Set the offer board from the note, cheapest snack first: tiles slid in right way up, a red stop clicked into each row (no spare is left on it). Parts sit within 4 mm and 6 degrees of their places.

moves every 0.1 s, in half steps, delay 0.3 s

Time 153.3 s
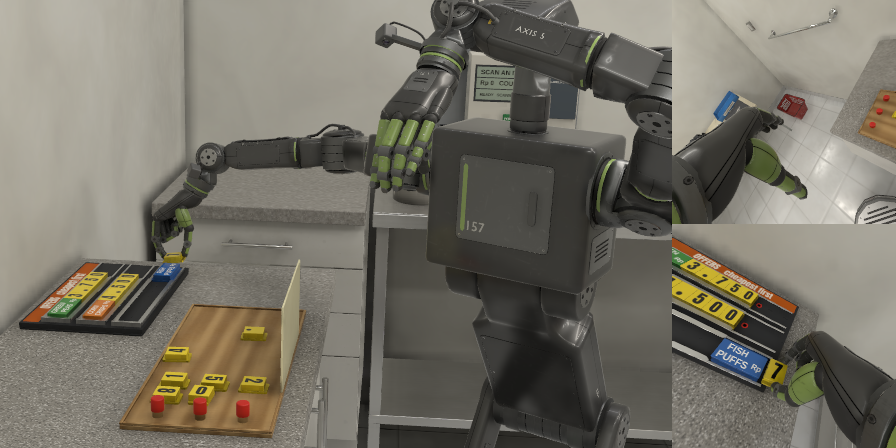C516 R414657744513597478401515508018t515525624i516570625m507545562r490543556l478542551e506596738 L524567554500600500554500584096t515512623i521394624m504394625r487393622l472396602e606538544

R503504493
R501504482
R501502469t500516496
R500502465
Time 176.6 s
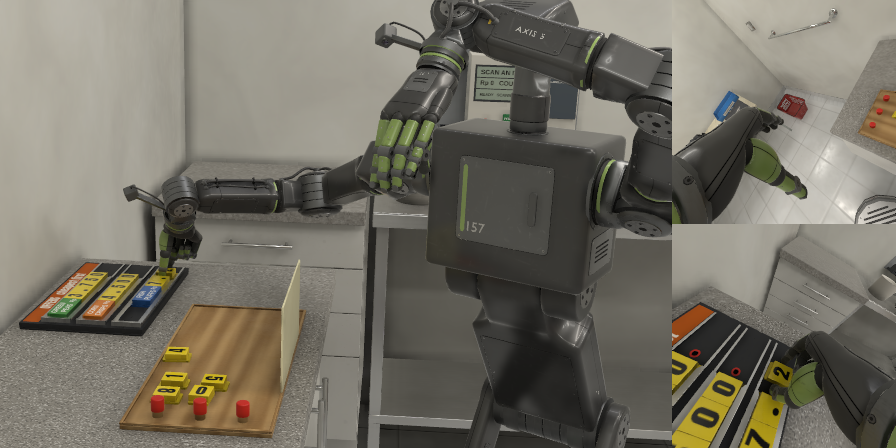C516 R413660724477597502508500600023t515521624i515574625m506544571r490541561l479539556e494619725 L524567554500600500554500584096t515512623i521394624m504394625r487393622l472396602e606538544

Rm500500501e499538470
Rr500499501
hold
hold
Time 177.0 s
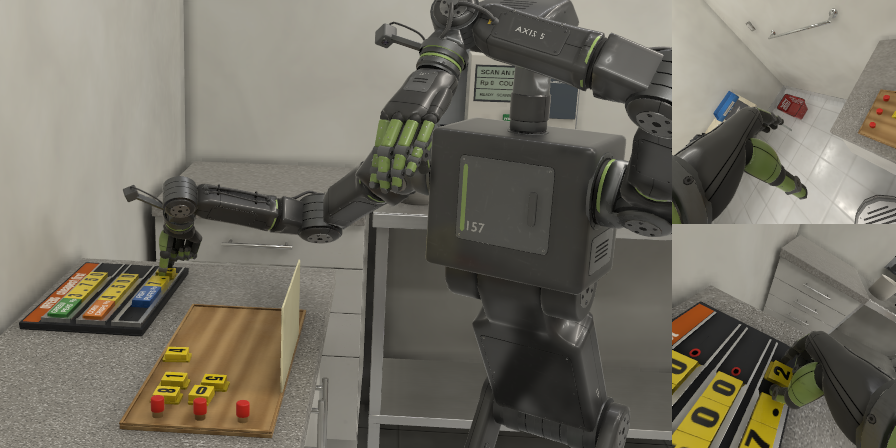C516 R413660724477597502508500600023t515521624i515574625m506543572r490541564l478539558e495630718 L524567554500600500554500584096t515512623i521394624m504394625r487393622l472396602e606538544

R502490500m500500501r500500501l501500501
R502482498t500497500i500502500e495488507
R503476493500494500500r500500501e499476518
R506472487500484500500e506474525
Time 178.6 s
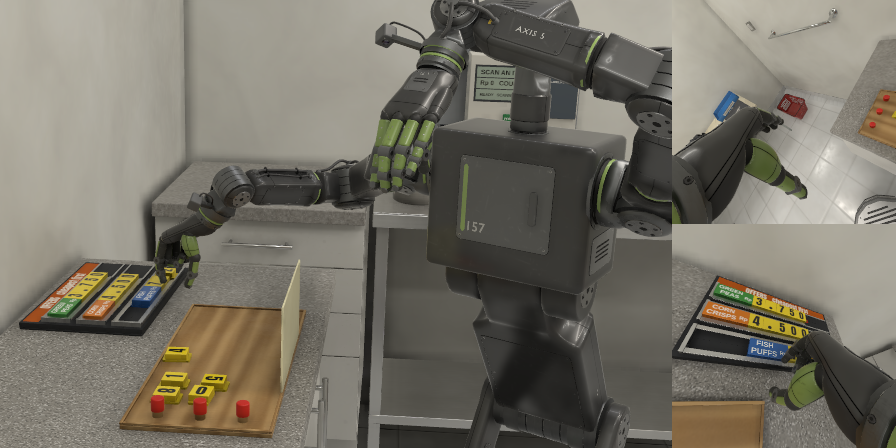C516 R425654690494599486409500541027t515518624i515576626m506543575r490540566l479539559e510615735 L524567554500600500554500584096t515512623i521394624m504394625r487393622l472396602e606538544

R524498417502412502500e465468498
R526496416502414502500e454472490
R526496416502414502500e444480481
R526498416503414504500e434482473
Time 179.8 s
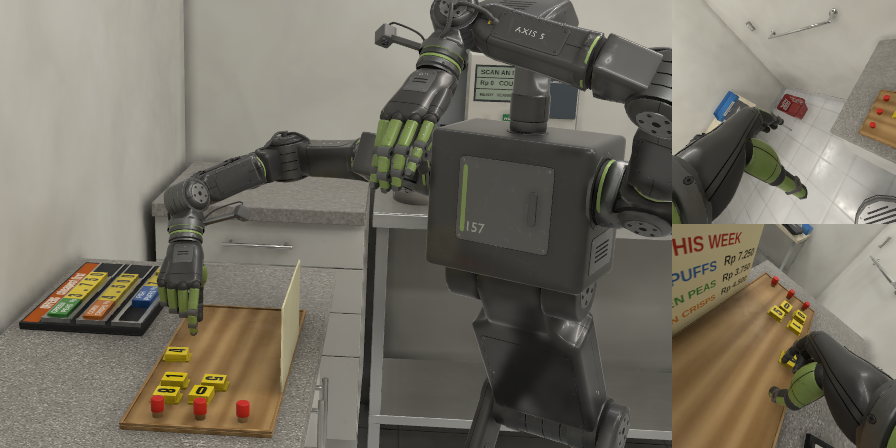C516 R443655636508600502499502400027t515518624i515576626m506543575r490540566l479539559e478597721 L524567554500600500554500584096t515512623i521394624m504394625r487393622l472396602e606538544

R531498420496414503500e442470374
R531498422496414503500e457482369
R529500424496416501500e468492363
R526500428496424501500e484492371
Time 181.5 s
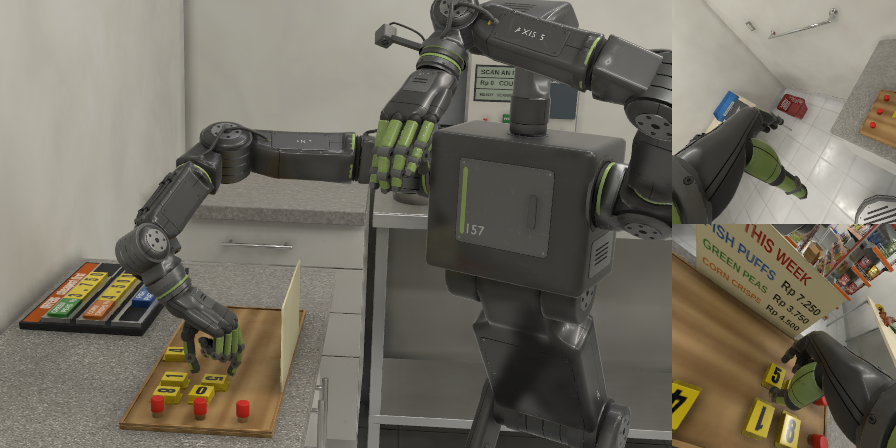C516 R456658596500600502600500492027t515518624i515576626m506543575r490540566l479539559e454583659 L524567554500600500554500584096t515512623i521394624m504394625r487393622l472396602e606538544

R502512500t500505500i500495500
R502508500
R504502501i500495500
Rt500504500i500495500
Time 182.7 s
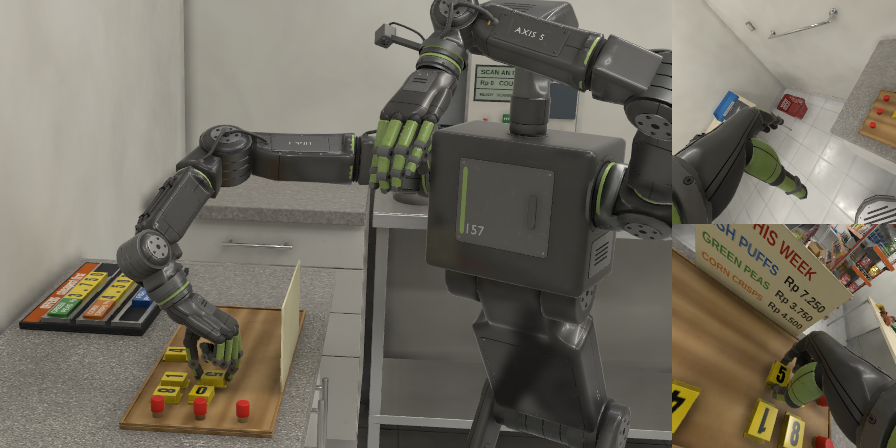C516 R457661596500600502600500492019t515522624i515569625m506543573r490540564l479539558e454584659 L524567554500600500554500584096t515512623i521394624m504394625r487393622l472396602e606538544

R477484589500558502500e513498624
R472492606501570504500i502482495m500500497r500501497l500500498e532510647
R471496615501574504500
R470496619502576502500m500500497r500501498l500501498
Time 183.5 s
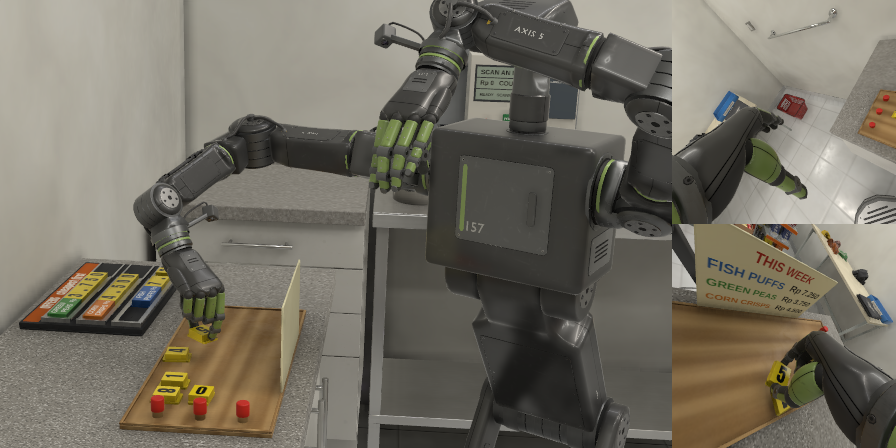C516 R447654629499600504569504428018t515524624i515569626m506543565r490541558l479540553e464587705 L524567554500600500554500584096t515512623i521394624m504394625r487393622l472396602e606537544

R466498618504576501500
R466498620504576499500
R466498618504578499500e574502542
R465498616506578499500e564502531
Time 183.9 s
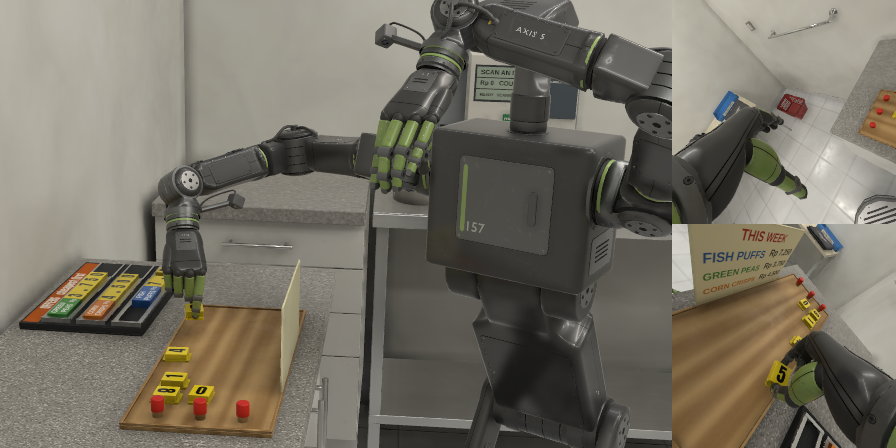C516 R439653655500600507515506401018t515524624i515569626m506544563r490542557l478541552e485595727 L524567554500600500554500584096t515512623i521394624m504394625r487393622l472396602e606538544

R465496616506578499500
R464496618504576499500
R464498618504576499500
R464498618504578497500
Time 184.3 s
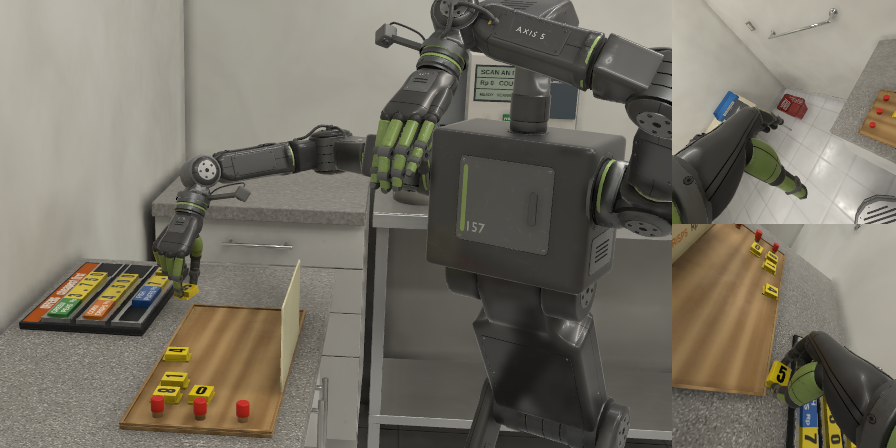C516 R431653681505600508457510410018t515524624i515569626m506545563r490542556l478541551e501596737 L524567554500600500554500584096t515512623i521394624m504394625r487393622l472396602e606538544

R463498616502578498500e509486505
R465500612502574498500e498490500
R468504605502568498500e487490496
R476506581502554498500e483492495
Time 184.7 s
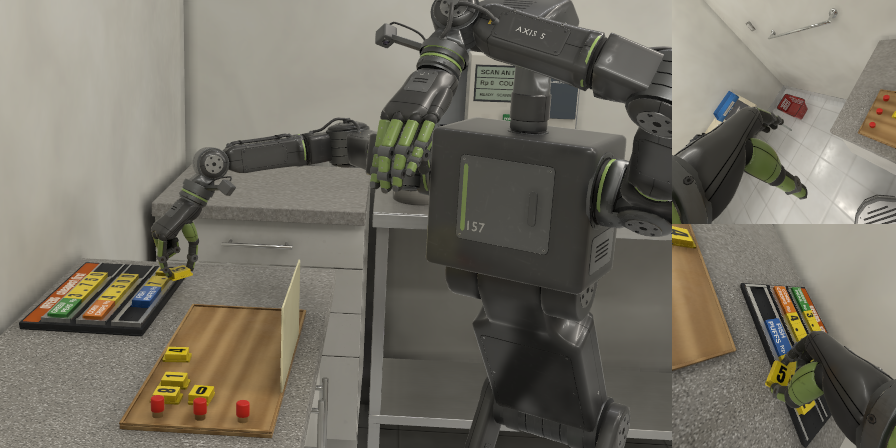C516 R423653707511599506414512450018t515524624i515569626m506545563r490542556l478541551e509592740 L524567554500600500554500584096t515512623i521394624m504394625r487393622l472396602e606538544

R483508554502538498500e485498495
R490508526502520500500
R497506509502508500500t500517496r500501499
R500504502
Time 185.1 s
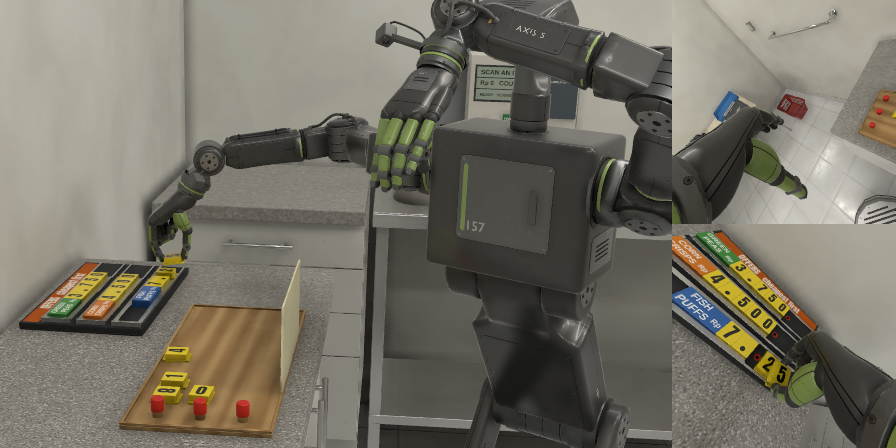C516 R416654730514599499401514498018t515524624i515569626m506545563r490542556l478541551e507590740 L524567554500600500554500584096t515512623i521394624m504394625r487393622l472396602e606537544

R502504498
hold
hold
hold
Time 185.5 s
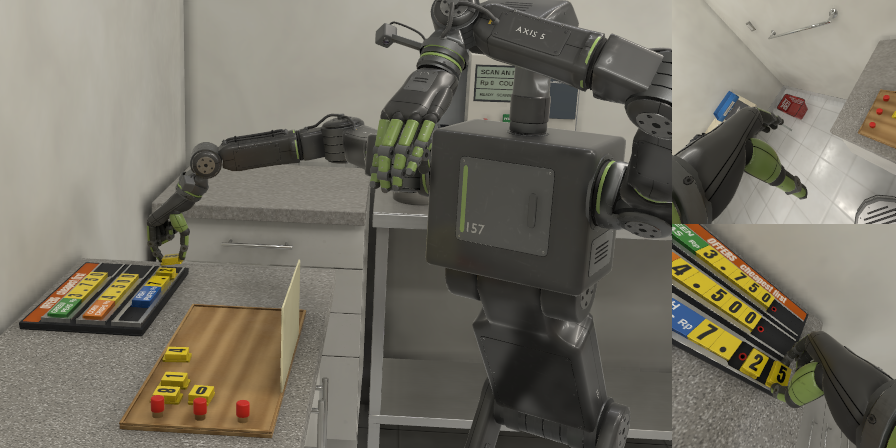C516 R414656734515599499401515508018t514524624i515569626m506545563r490543556l478541551e506591739 L524567554500600500554500584096t515512623i521394624m504394625r487393622l472396602e606538544

hold
hold
R502498498
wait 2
R499504496498502502500
R499510496
R499508496
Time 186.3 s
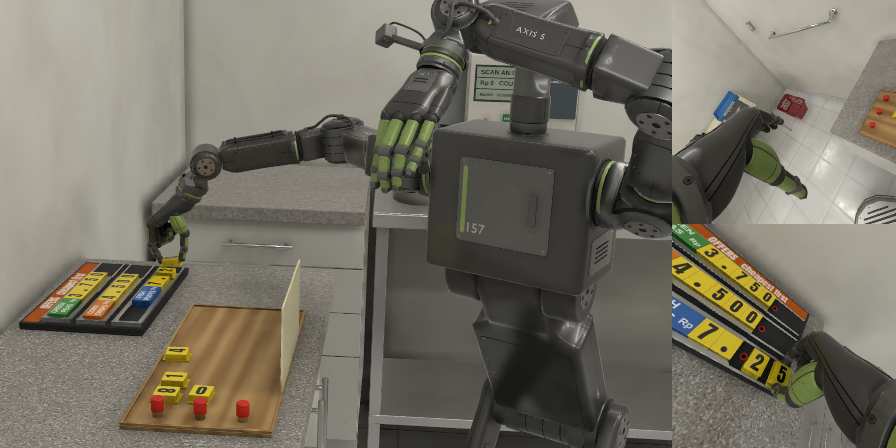C516 R414657734515599499401515508018t514524624i515569626m506545563r490543556l478541551e506591739 L524567554500600500554500584096t515512623i521394624m504394625r487393622l472396602e606538544

R499504496498500500500
R497500492
R496498489500500502500
R501500482503500516500
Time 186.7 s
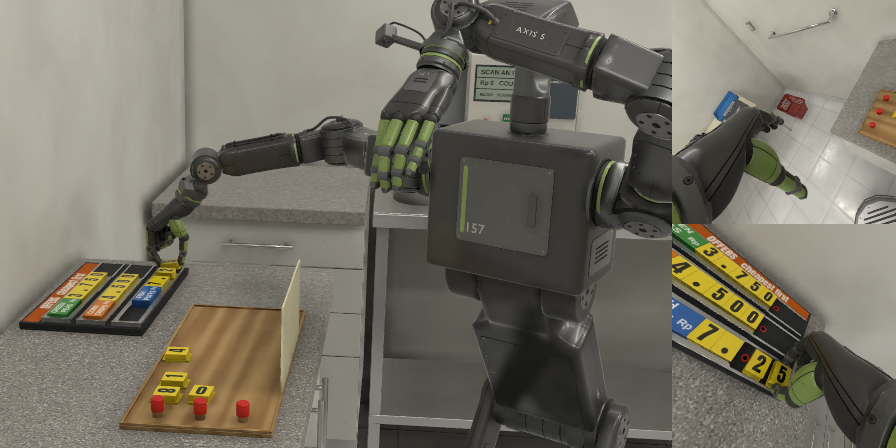C516 R413659733514599498401514508018t514524624i515569626m506545563r490543556l478541551e505592739 L524567554500600500554500584096t515512623i521394624m504394625r487393622l472396602e606538544

R506502475503500528500
R506502464501500520500
R503500461t501514497i502488497
R501498469t501505499i501496499
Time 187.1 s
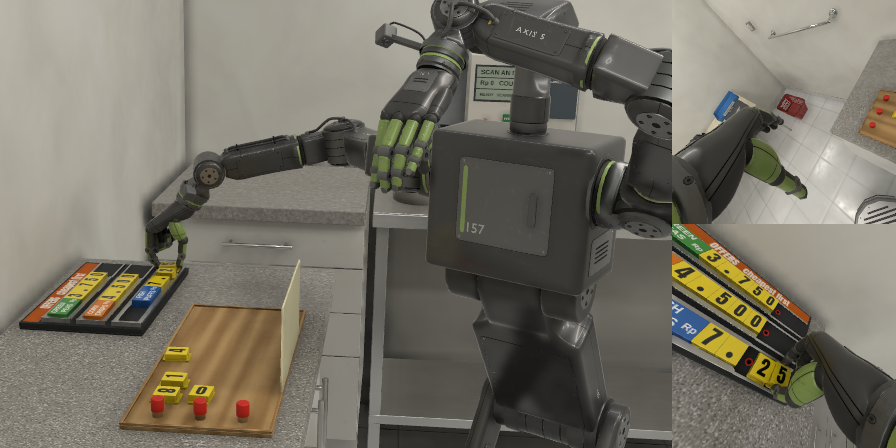C516 R413659731506600498401506509019t514523624i515568625m506545563r490543556l478541551e507592739 L524567554500600500554500584096t515512623i521394624m504394625r487393622l472396602e606538544

R501498482t500499500i500501500
R502498489t500496500i500503500
Rt500495500i500504500
Rt500494500i500507500m500499505r500498504l500500503
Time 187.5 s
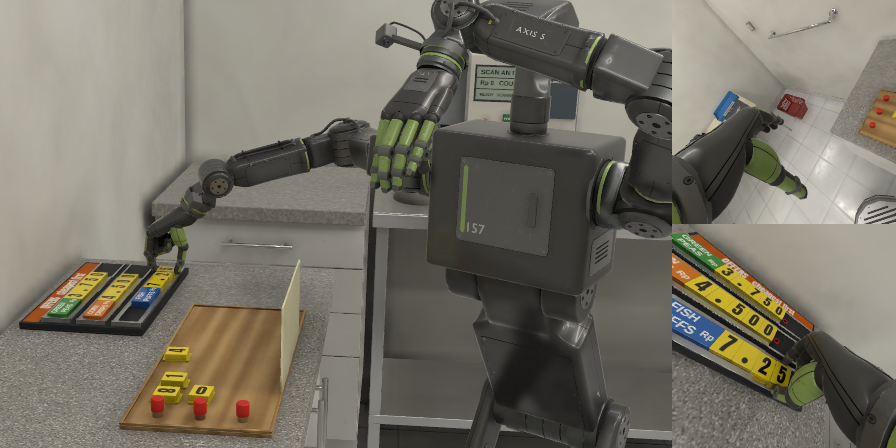C516 R413660724500600498400500509019t514523624i515569625m506545563r490543556l478541551e510593740 L524567554500600500554500584096t515512623i521394624m504394625r487393622l472396602e606538544

Rt501498500i500507500m500498507r500499503l500499503
R500496500t501500500i500503500m500499507r500498506l501498506
R500490500m500500506r500499504
R504480497i500498500l500500503
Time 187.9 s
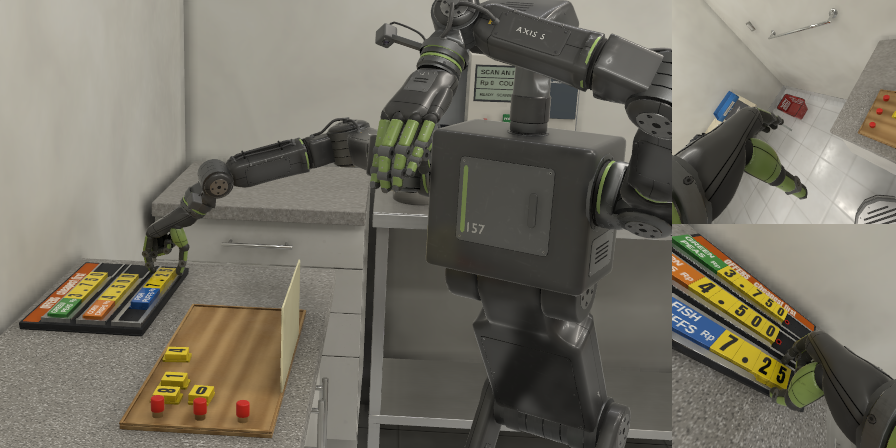C516 R413660723500600498400500508027t514517624i515574625m506544564r490542556l478541552e509593740 L524567554500600500554500584096t515512623i521394624m504394625r487393622l472396602e606538544

R506472489500498502500m500501503r500500502l500500502
R508468478500492502500r500500502e504498501
R514470453500484500500m500500501r500500502e504498501
R521478423500478500500r500500502l501500501
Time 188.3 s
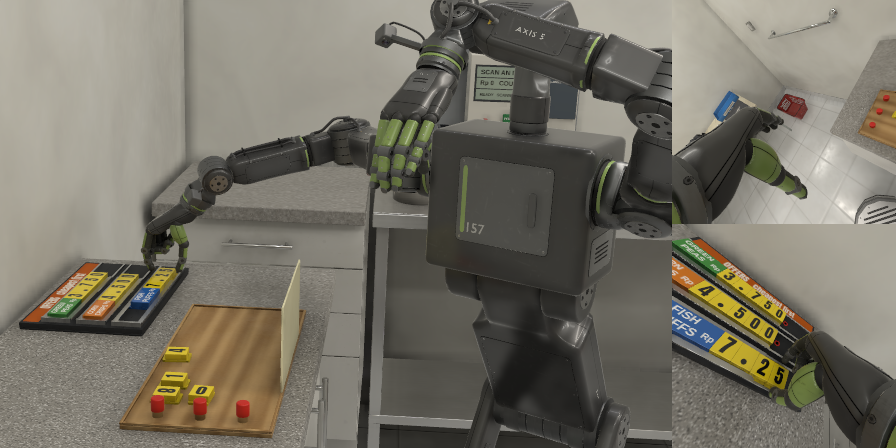C516 R413658723500600498400501508028t515517624i515577626m506543573r490540562l478539557e510592740 L524567554500600500554500584096t515512623i521394624m504394625r487393622l472396602e606538544

R529488400500470500500r500500502
R535494384500464498500
R536498378500462498500e479500494
R535498376500462500500e472504491
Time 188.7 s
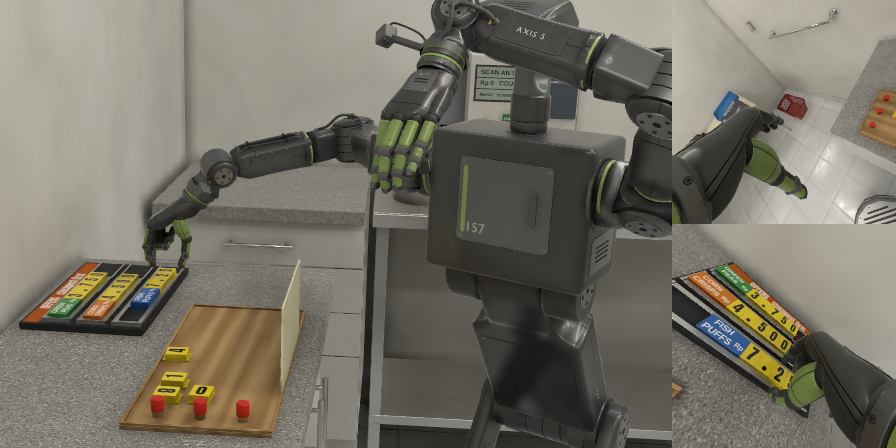C516 R416653713500600498400500497027t515517624i515576626m506544574r490540565l478539559e511591741 L524567554500600500554500584096t515512623i521394624m504394625r487393622l472396602e606538544

R537498376498462500500e465502488
R537498376498460500500e456500483
R537500376500460500500e448500479
R535498376500462500500e438502470
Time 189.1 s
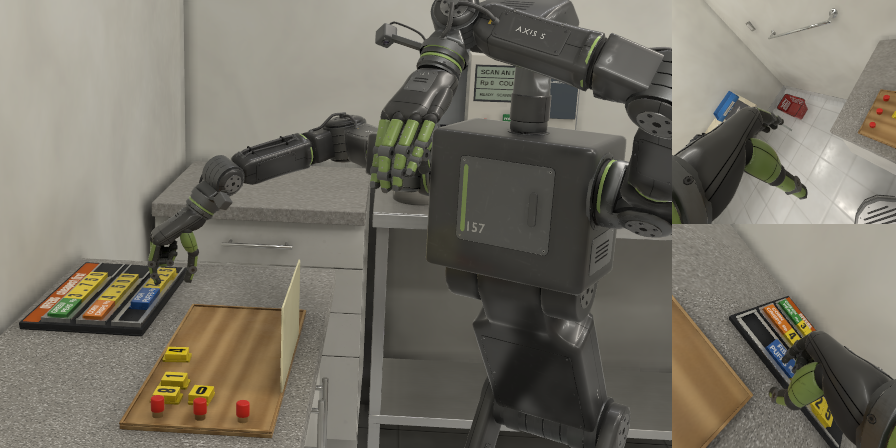C516 R425652683501600499406500466027t515517624i515576626m506543574r490540566l479539559e507590739 L524567554500600500554500584096t515512623i521394624m504394625r487393622l472396602e606538544

R536498378500462500500e433502463
R536496378500462500500
R538496378500462500500
R538498378500462500500
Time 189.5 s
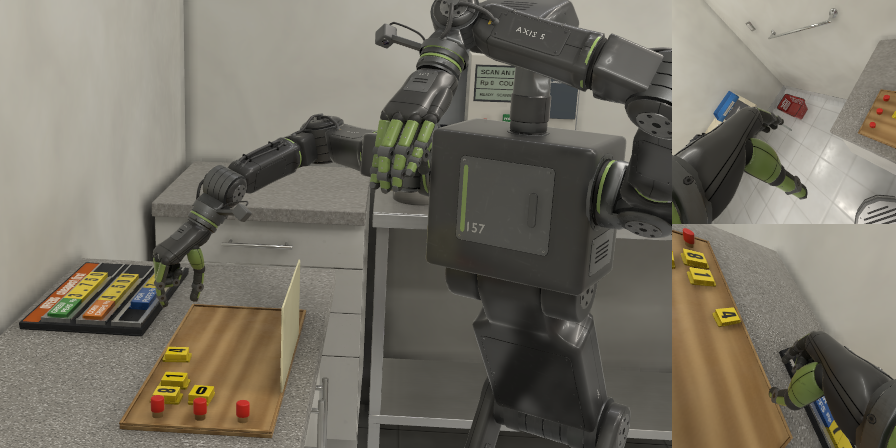C516 R433652656501600499420500440027t515517624i515576626m506543574r490540566l479539559e495590734 L524567554500600500554500584096t515512623i521394624m504394625r487393622l472396602e606538544

R536498378498462500500
R536498378498462500500
R536496378500462500500
R538496380500462500500
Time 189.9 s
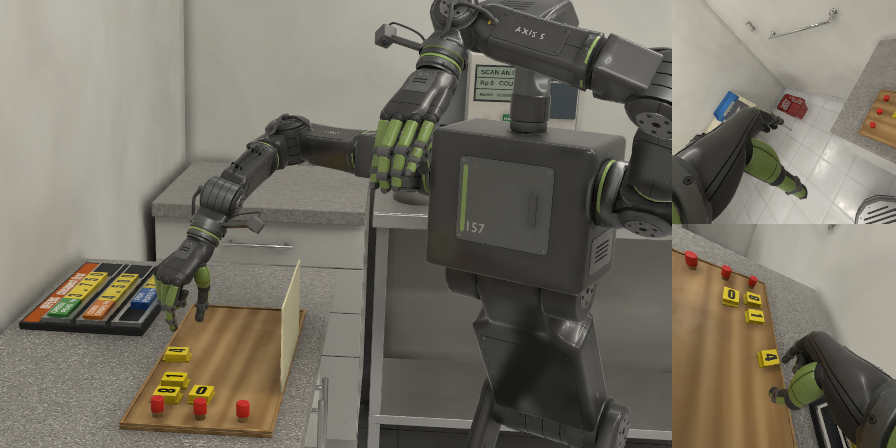C516 R440653632502600500438501421027t515517624i515576626m506543574r490540566l479539559e478588722 L524567554500600500554500584096t515512623i521394624m504394625r487393622l472396602e606538544

R537500384498464500500
R532506393498466500500e458490400 Le496500501
R526510416498474500500
R518510442498482500500
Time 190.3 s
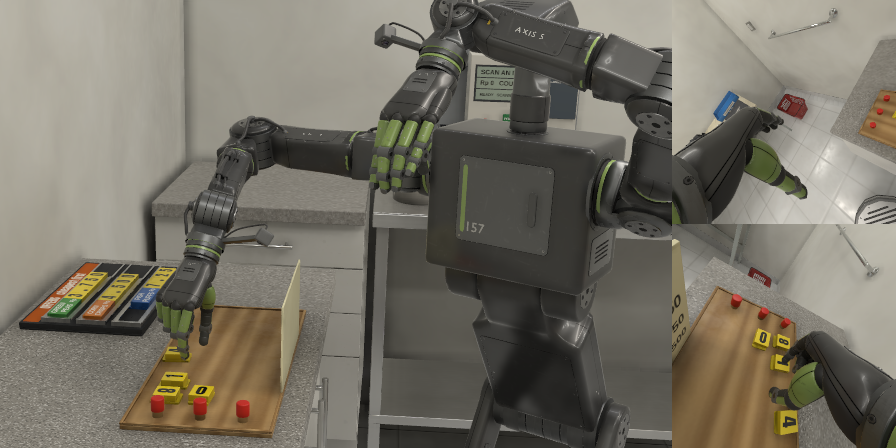C516 R449653602502600501468501405027t515517624i515576626m506543574r490540566l479539559e463587702 L524567554500600500554500584096t515512623i521394624m504394625r487393622l472396602e606538544

R513512471500490500500
R507510491
R502508500
R502504500
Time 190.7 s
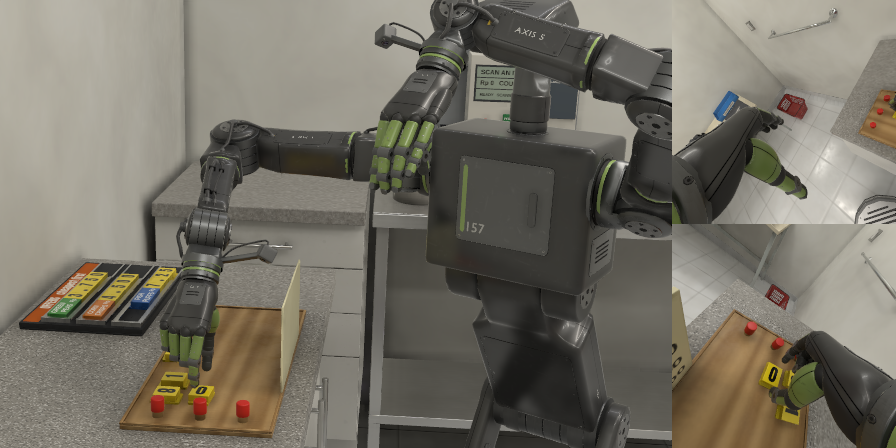C516 R453656585503600501485501401027t515517624i515576626m506543574r490540566l479539559e456585683 L524568554500600500554500584096t515512623i521394624m504394625r487393622l472396602e606538544

R504502499
hold
hold
hold
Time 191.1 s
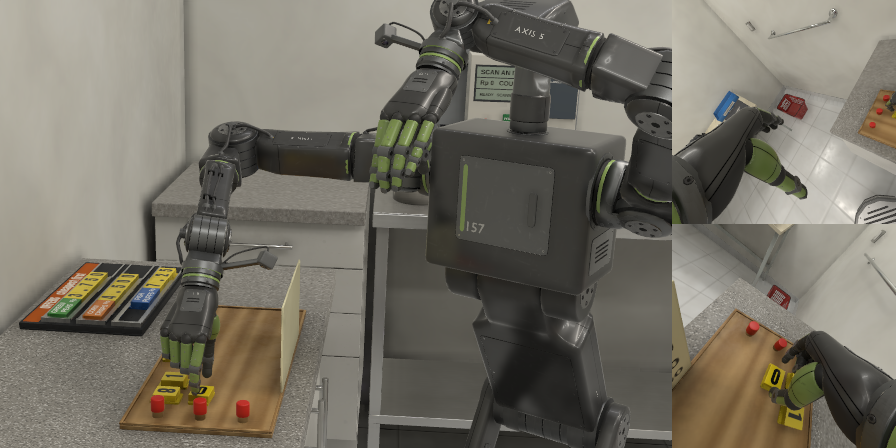C516 R454658584503600501485501401027t515517624i515576626m506543574r490540566l479539559e455586681 L524567554500600500554500584096t515512623i521394624m504394625r487393622l472396602e606538544

hold
hold
R502498502
R503498504
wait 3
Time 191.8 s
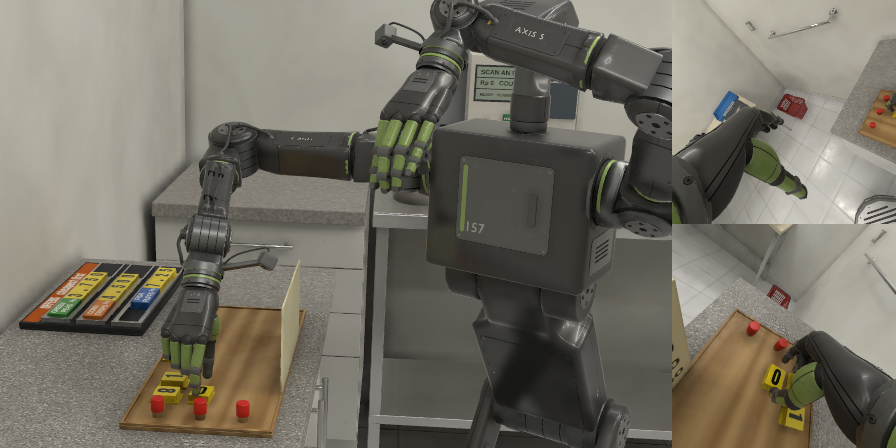C516 R454658585503600501485501401027t515517624i515576626m506543574r490540566l479539559e455586681 L524567554500600500554500584096t515512623i521394624m504394625r487393622l472396602e606538544

R504506501498498502500
R505514503
R505516503500498500500
R502512502t500505500i500494500
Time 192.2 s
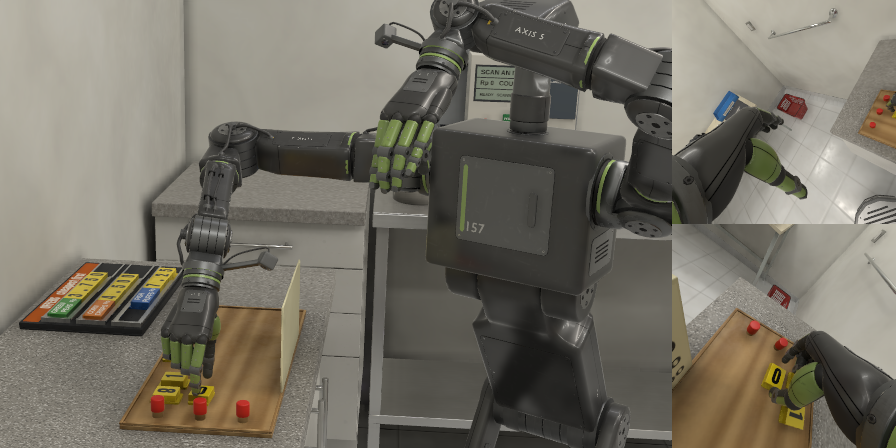C516 R454658585502600500486501401027t515517624i515576626m506543574r490540566l479539559e455586681 L524567554500600500554500584096t515512623i521394624m504394625r487393622l472396602e606538544

R502508500
Rt500505500i500494500
Rt500504500i500494500
R504496501t500501500i500498500
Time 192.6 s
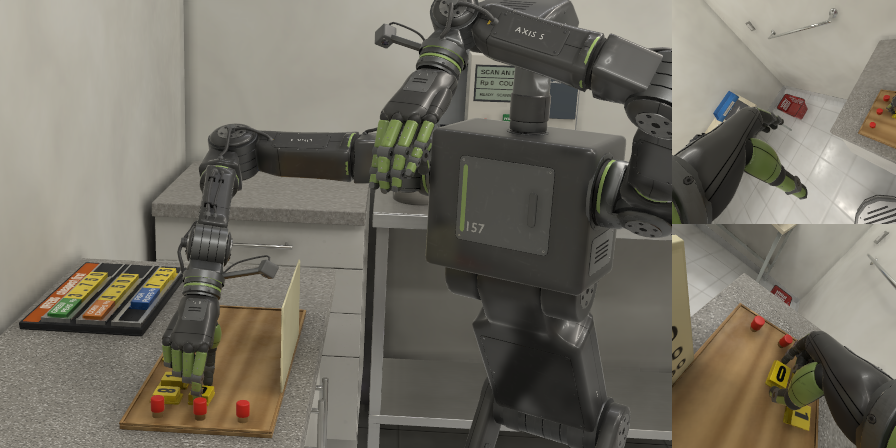C516 R454662585502600500487500401024t515520624i515573626m506543574r490540566l479539559e455587681 L524567554500600500554500584096t515512623i521394624m504394625r487393622l472396602e606538544

R504492501t500507499i501492498m500500499r500500499l500500499
R502484502t501514497i502486496m500500497r500500497l500500497
R502474502t502518496i503483495
R501466504m500500497r500500497
R496464515500506500500t501519495i502483495m500500497r500500497l501501498
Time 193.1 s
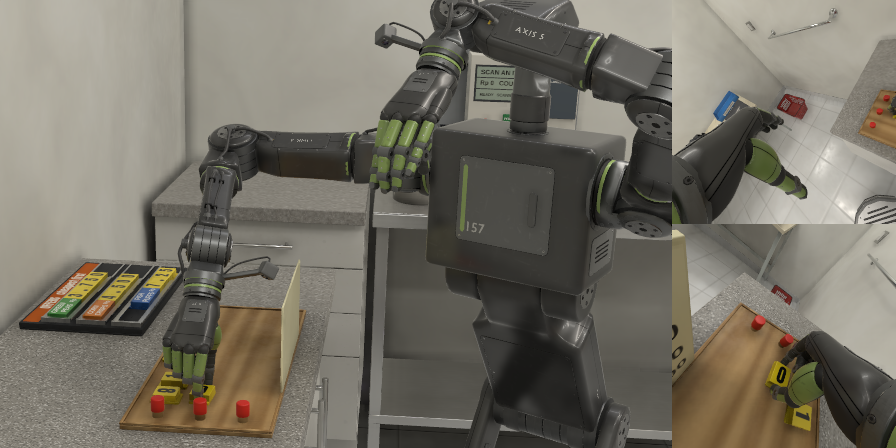C516 R454662585502600500487501401020t515522625i515569626m506543574r490540566l479539559e455587681 L524567554500600500554500584096t515512623i521394624m504394625r487393622l472396602e606538544

R490464534500510500500m500500497l501501498
R484472562502518500500m500500497r500500497l501501498
R479480587504526499500t502517496m500500497l500500498
R475488604504530499500m500500497r500501497l500500498
